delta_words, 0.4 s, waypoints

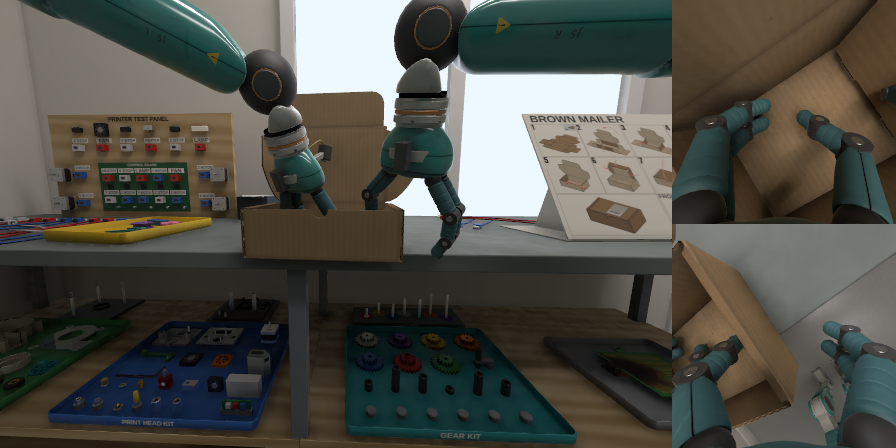R 101 64 367, 1 95 32, 79 18 -58, 87, tips 0 -53 146, 12 50 147, -12 50 147. L -33 75 443, 22 88 42, 75 12 -65, 29, tips 0 23 144, 12 -23 146, -12 -24 146. Base. Head 2 8. Camera 897, 0 14 99, 100 0 0

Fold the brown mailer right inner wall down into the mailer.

R right 12 up 2 away 28 tipaway 9 ccw 13 tipright 14 close 3t500504500i500500500m500500500 L left 2 down 14 tipleft 1 close 12t500492498i500507498m500507498 B500500500 E500500
